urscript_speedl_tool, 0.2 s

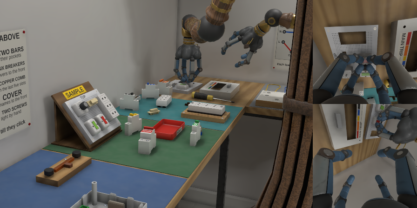R 397 343 2109, -49 69 53, -21 -69 70, 109, tips 0 -64 179, 64 0 179, 0 65 179, -64 0 179. L 168 475 2099, 0 100 -1, 96 0 27, 19, tips 0 21 176, 18 1 175, 0 -18 175, -20 0 176. Camera 526, 1 28 96, 100 -3 0

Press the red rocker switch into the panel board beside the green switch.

speedl(in_tool([-0.001, -0.001, -0.004, 0.00, 0.00, 0.00]), a=5) # right
rq_move(112) # right
set_thumb([0.000, 0.000, 0.000]) # right
set_index([0.000, 0.000, 0.000]) # right
set_middle([0.000, 0.000, 0.000]) # right
set_ring([0.000, 0.000, 0.000]) # right
speedl(in_tool([0.000, 0.002, -0.028, 0.00, 0.00, 0.00]), a=5) # left
rq_move(203) # left
set_thumb([0.000, 0.011, 0.004]) # left
set_index([0.016, -0.005, 0.005]) # left
set_middle([0.005, -0.018, 0.005]) # left
set_ring([-0.008, 0.002, 0.003]) # left
